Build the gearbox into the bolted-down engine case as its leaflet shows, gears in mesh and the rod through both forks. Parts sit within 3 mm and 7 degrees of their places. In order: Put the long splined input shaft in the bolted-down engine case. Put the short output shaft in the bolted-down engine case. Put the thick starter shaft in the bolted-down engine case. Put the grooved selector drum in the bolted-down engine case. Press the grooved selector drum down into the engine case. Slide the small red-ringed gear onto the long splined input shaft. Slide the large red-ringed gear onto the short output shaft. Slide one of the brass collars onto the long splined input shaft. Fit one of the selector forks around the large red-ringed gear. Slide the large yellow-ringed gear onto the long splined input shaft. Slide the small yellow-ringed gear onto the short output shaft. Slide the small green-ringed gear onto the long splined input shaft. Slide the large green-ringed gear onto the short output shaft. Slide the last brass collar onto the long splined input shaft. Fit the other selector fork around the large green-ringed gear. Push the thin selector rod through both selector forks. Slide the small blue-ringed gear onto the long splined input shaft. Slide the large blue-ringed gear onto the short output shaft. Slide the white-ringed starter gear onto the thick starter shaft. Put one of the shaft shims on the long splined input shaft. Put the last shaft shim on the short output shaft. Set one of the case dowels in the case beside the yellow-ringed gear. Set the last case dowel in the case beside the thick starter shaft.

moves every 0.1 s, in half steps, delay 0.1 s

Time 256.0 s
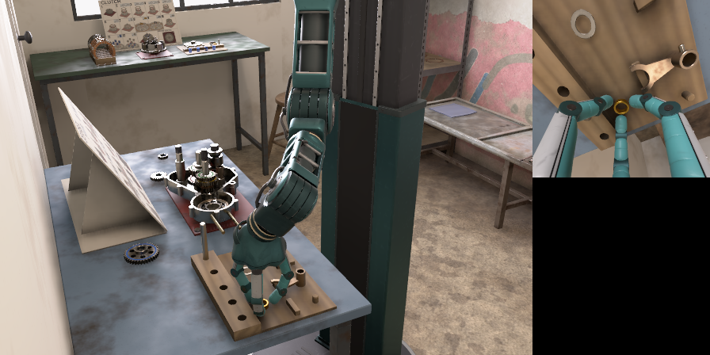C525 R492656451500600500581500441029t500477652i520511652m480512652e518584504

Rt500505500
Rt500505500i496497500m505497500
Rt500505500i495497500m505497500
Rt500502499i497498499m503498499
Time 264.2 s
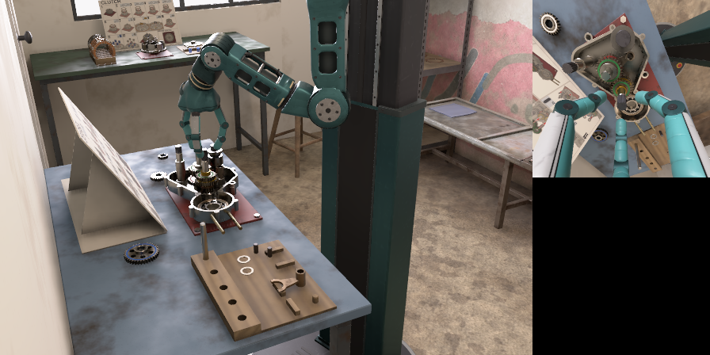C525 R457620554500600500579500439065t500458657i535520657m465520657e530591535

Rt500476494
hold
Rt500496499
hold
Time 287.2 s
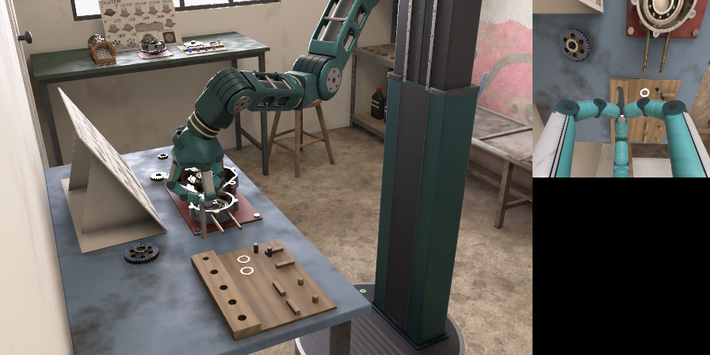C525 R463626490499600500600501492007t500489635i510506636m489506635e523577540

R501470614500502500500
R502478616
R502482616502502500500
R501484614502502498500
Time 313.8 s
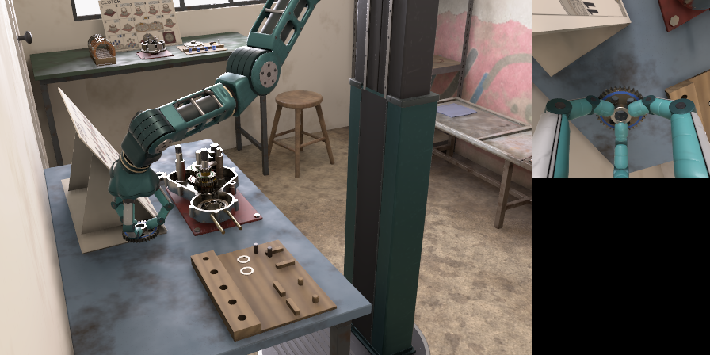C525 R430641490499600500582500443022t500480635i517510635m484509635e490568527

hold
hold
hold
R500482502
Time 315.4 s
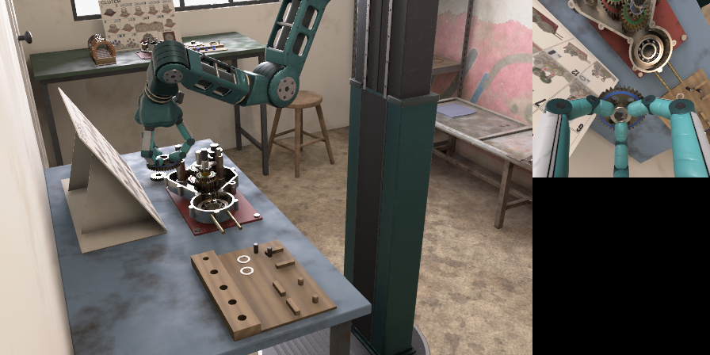C525 R440617524499600500564500423022t500480635i516510635m484509635e501583548

R530498604502514498500i488494492m512495492
R530500604502518500500i488495492m512495492
R530500604502522500500i488495492m512495492
R529502598502522500500i488495492m512495492
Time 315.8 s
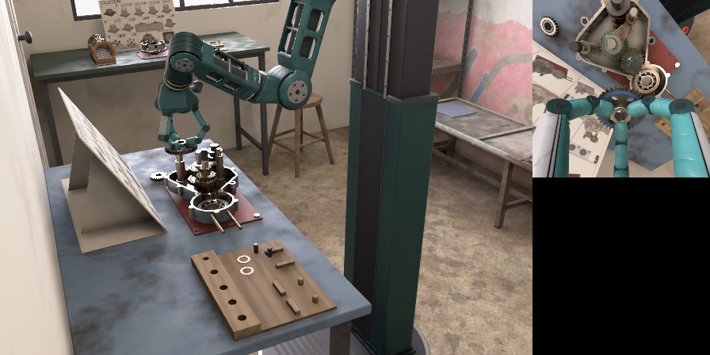C525 R446617546500600500555500416022t500480635i516510635m484509635e509587558

R526508585500520500500i488495492m512495492
R517520560500522500500i488495492m512495492
R511532535502524500500i488495492m512495492
R503534514502516500500i488495492m512495492
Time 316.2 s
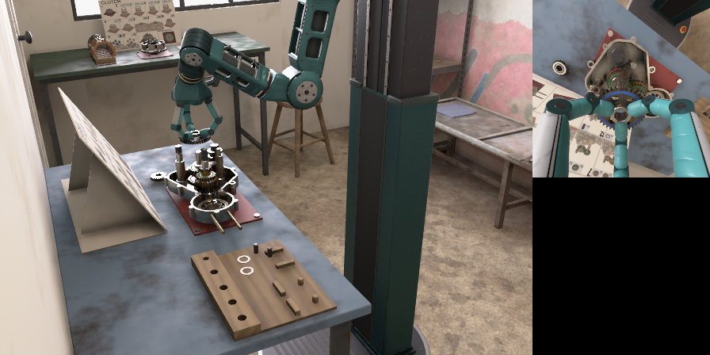C525 R452619564500600499541499409022t500480635i517510635m484509635e516589565

R501528504502508500500i488495492m512495493
R500516500i488495492m512495493
Ri488495492m512495493
Ri488495492m512495492
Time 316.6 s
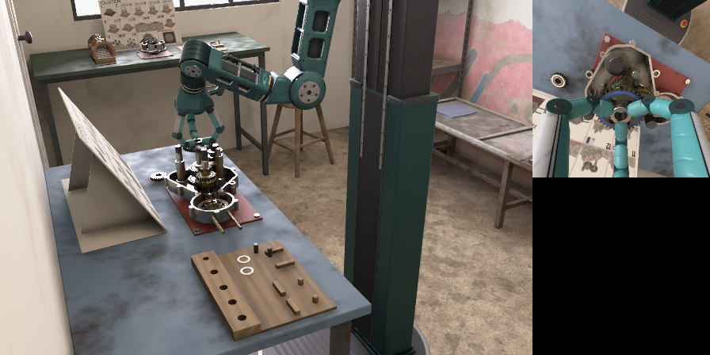C525 R452625566500600500533500406022t500480635i516510635m484509635e518590565

Ri488495492m512495492
Ri488495492m512495492
R500502498500496500500i488495492m512495493
R502508498500494500500i488495492m512495493
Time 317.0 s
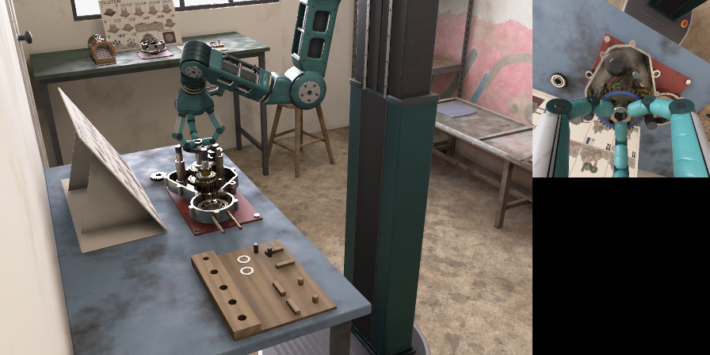C525 R452625566500600500533500406022t500480635i517510635m484509635e518590565

R502512500i488495492m512495493
R502514500500498500500i488495492m512495492
R500520500i488495492m512495492
R500524500i488495492m512495493
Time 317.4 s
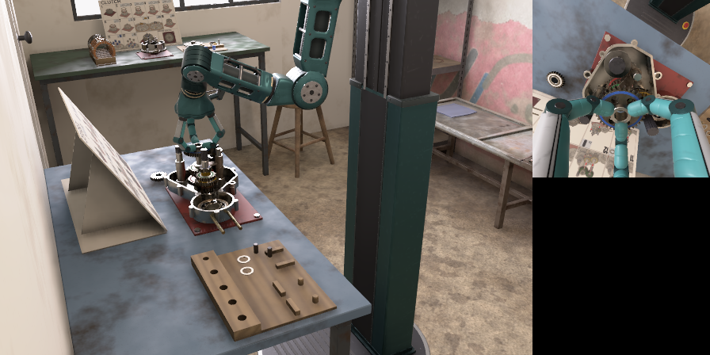C525 R452628565500600500536500407022t500480635i516510635m484509635e519590566

R500526500i488495492m512495493
R502524500i488495492m512495493
R500522500i488495492m512495493
R500518500i488495492m512495492
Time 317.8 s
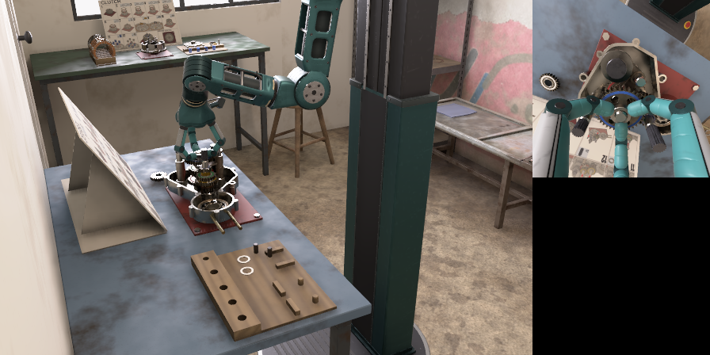C525 R452633565500600500536500407022t500480635i516510635m484509635e520590566

R500510500i488495492m512495492
Ri488495492m512495492
Ri488495492m512496493
Ri488495492m512496493
R500500500t500506497i490496494m509497495
Rt500502499i496499498m503499498
R500498500t500499500i501500500m499500500
Rt500499500
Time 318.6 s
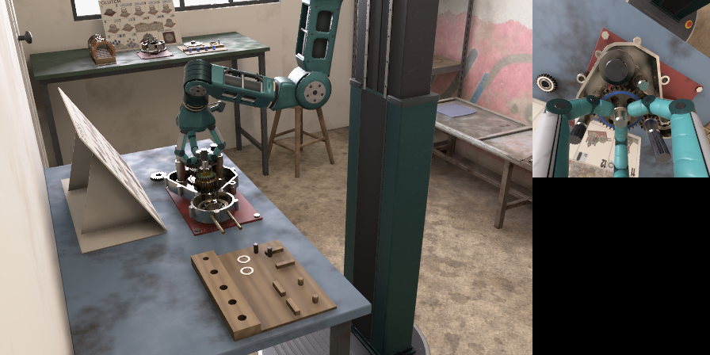C525 R452636565500600500536500407023t500480635i517510635m483510636e521590566

Rt500498500i501501500m499501500
Rt500498500i502501500m498501500
Rt500494501i505503500m495503500
Rt500490502i510506502m490506502
Rt500490503i510506503m490506503
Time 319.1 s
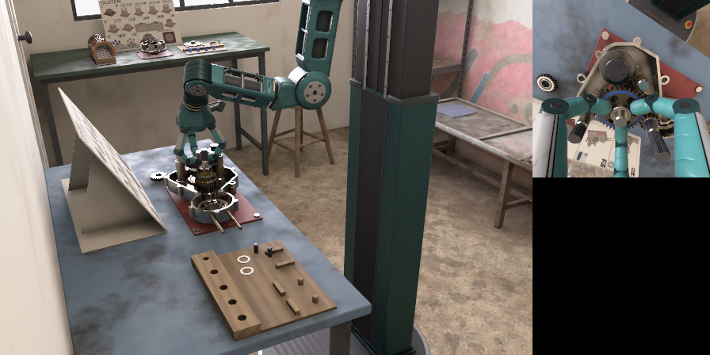C525 R452635565500600500536500407033t500474636i521512636m479512636e521590566

Rt500492503i507504503
Rt500494503i505503503m495503503
Rm495503502
R500502500i504502502m496502502
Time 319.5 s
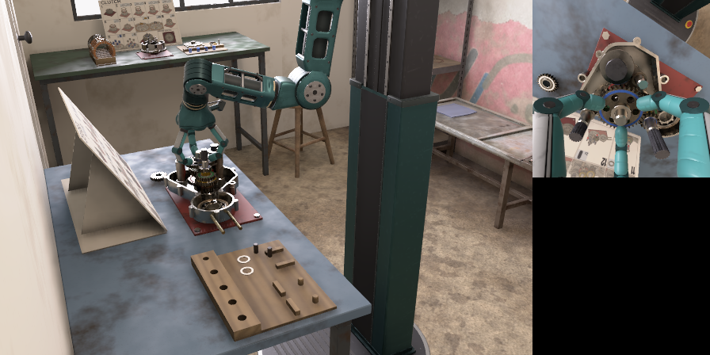C525 R452635565500600500536500407050t500466639i528516638m472516638e521590566

R502490500t500497501m496502502
R498470502
R486446513500496500500t500501499i501500500m500500501
R470430526500490500500i499499499m502499499
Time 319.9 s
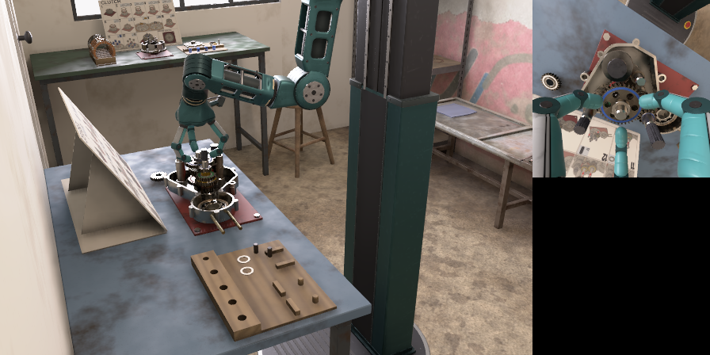C525 R452632566500600500536500407057t500463640i531518640m468518640e520590566

R448440547500484500500t500502500
R428458562500480500500t500501500
R418482573500478500500
R417498575500476500500
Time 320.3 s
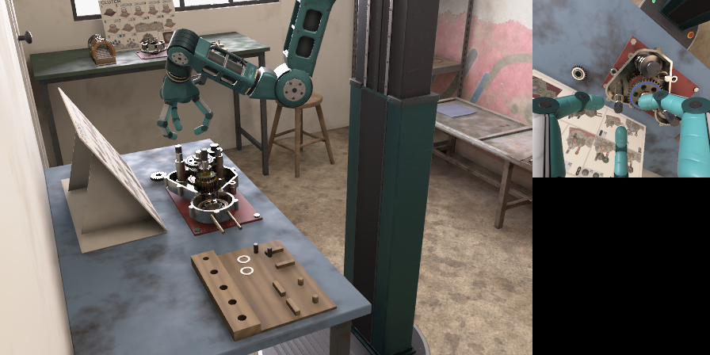C525 R442620574500600500546500411053t500465639i531518639m470518639e510588566

R420520572500476500500
R427542567500478502500
R441570554500482502500
R456590539500488502500
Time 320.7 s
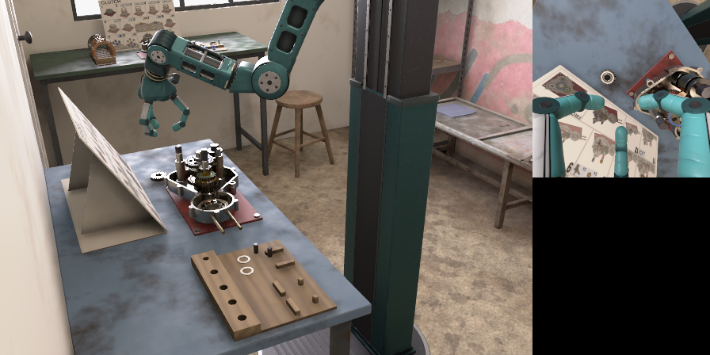C525 R426624589501600499560499420053t500466639i530518639m470517639e499584571

R472596524500492502500
R484588511
R494570503503498504500
R500550500
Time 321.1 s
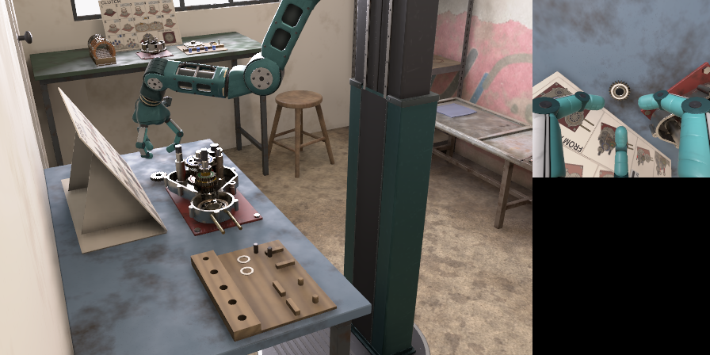C525 R419644595501600499565499424053t500466639i530518639m470517639e495583573

R502530498500500502500
R500516498
hold
R500502500
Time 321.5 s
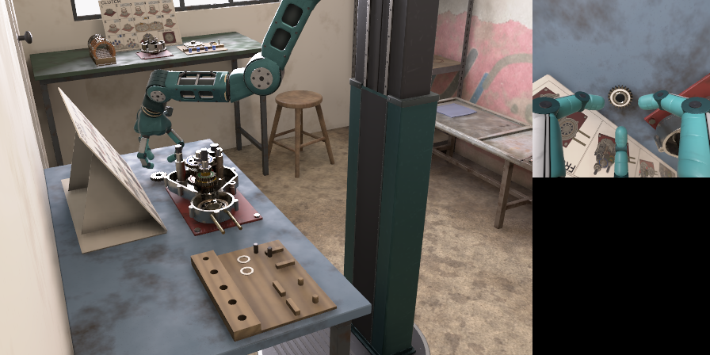C525 R419649595500600500565500424053t500466639i530518639m470517639e495583573

hold
hold
R500514500500512500500
R498528500500522500500
R496540501502518500500
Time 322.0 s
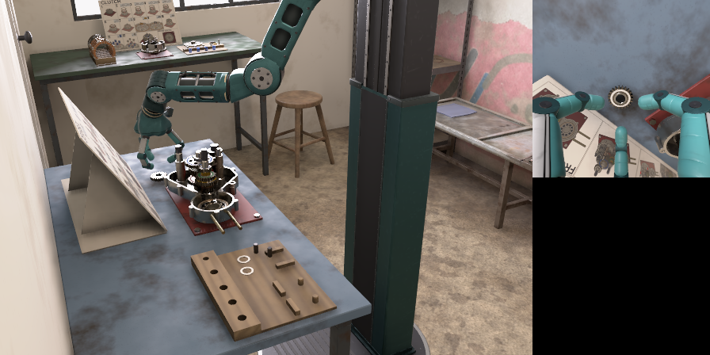C525 R419650595500600500563500422053t500466639i530518639m470517639e494582573

R498546500
R500540500500502500500
R502528500
R500514500
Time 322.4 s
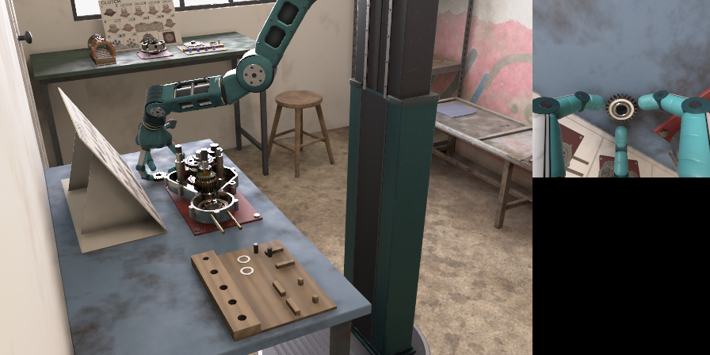C525 R418658595501600500556500417053t500466639i530518639m470517639e490580573

R500504500500500502500
hold
hold
R500504500t500502498i497498497m503498497
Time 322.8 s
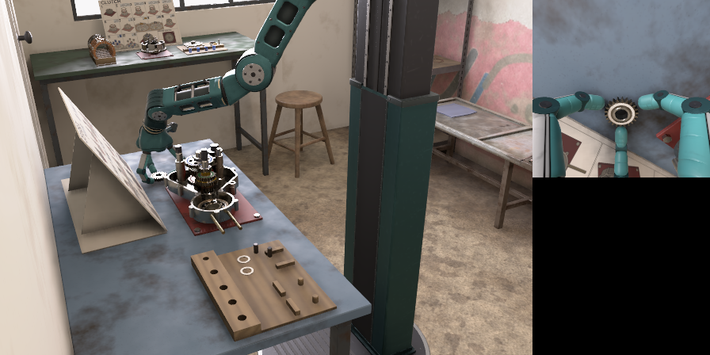C525 R418661595500600500556500417053t500466639i530518639m470517639e490580573

R500506500t500505497i495497497m505497497
R498506500t500504498i495497498
R498506500i496498500m504498500
R500504500t500497503i499500500m501499500
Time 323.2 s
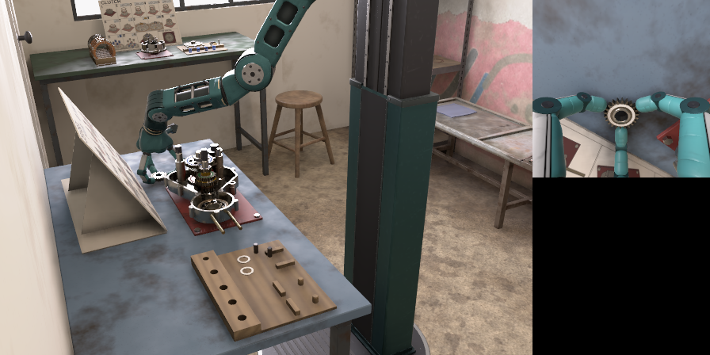C525 R418661595500600500556500417045t500469636i527515636m473515637e489580574

R502502500t500501501i495497498m505497498
R502488500t500506499i491495495m510494495
R502470500t500509497i488493493m512493493
R500436498i490494494
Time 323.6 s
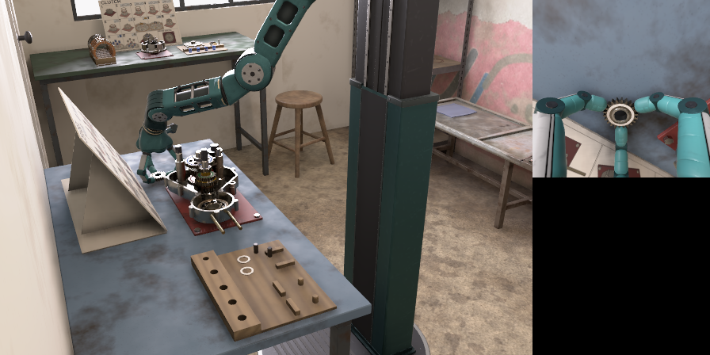C525 R418661595500600500556500417042t500469638i525514636m475514636e490580573

R503410495500498500500t500508496
R509394492500494500500i491494495
R512392488500490498500i491494496
R518396476500484498500t500508496i491494496
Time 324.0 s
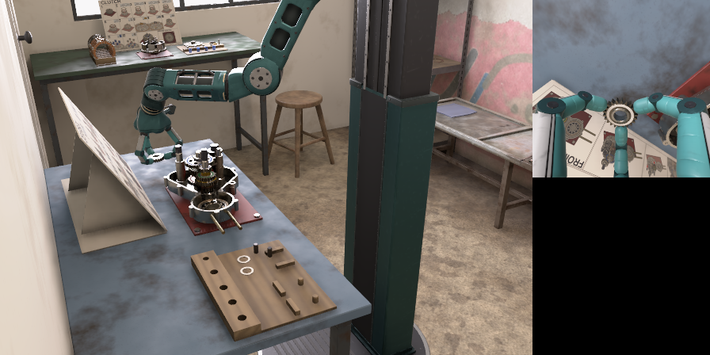C525 R419644595499600500557501418041t500469638i524514635m476514636e495583573

R526404467500478498500
R537426456500470498500
R543450449500466498500
R546474444500462498500i491494496m510493495
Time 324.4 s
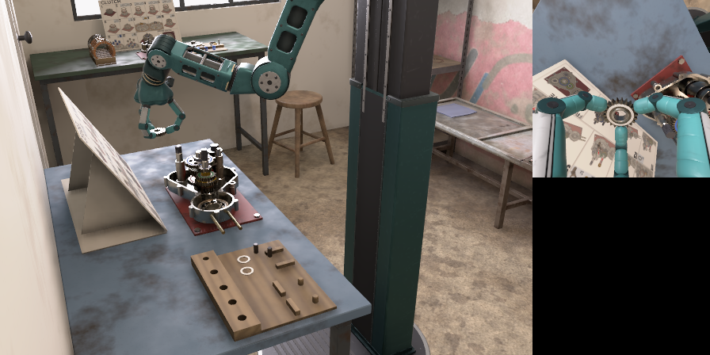C525 R424625588499600500569501428041t500470638i524514635m476514636e500585571

R546490444500462498500i491494496m509493495
R545502447500462498500i491494496m509493495
R541508449498466498500i492494495m509493494
R531512460498474500500t500509495i492493495m509493494
